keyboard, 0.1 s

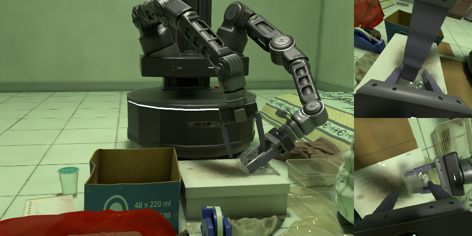R 217 343 1131, 24 97 -1, 97 -24 -2, 92. L 227 394 1137, -79 61 -9, -12 0 99, 59. Camera 511, 0 21 98, 100 -1 0

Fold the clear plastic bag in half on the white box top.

R> d1 f8
